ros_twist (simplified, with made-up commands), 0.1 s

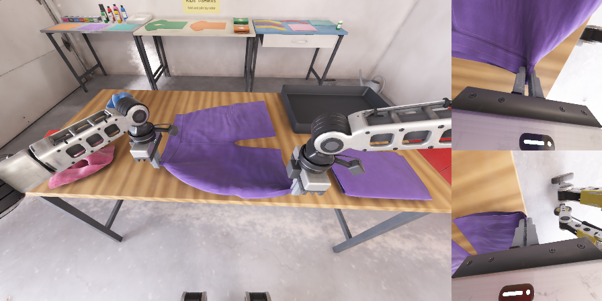R 351 -195 99, 0 0 -100, -100 3 0, 3. L 474 236 60, -1 0 -100, -100 3 1, 8. Base. Head 0 48. Camera 119 0 520, 67 0 -74, 0 -100 0

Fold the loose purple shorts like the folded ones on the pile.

right_twist: {linear: {x: -0.074, y: 0.000, z: 0.095}, angular: {x: 0.00, y: 0.00, z: 0.00}}
right_gripper: {position: 0.002}
left_twist: {linear: {x: -0.101, y: 0.004, z: 0.052}, angular: {x: 0.00, y: 0.00, z: 0.00}}
left_gripper: {position: 0.005}
cmd_vel: {linear: {x: 0.000, y: 0.000}, angular: {z: 0.00}}
head: {pan: 0.00, tilt: 0.00}
